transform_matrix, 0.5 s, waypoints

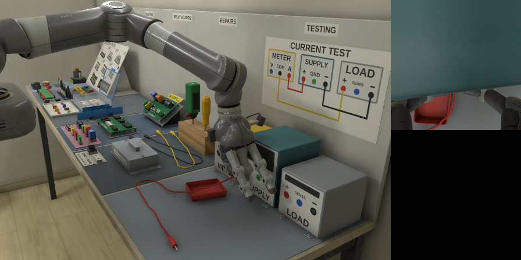R 597 -311 61, 11 -7 -99, -21 -98 5, 13, tips 0 -19 158, 30 125 157, 0 17 160, -30 123 159. Base. Camera 26 -950 509, 53 77 -35, 83 -56 0
matrix: 0.972 -0.206 0.112 0.597 -0.199 -0.977 -0.074 -0.311 0.124 0.050 -0.991 0.061; gripper: 0.013; thumb: 0.000 -0.019 0.158; index: 0.030 0.125 0.157; middle: 0.000 0.017 0.160; ring: -0.030 0.123 0.159
base: 0.000 0.000 0.000

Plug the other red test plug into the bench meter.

matrix: 0.726 -0.608 0.321 0.508 -0.527 -0.792 -0.310 -0.325 0.443 0.056 -0.895 0.088; gripper: 0.015; thumb: 0.000 -0.021 0.158; index: 0.030 0.124 0.157; middle: 0.000 0.018 0.160; ring: -0.030 0.125 0.156
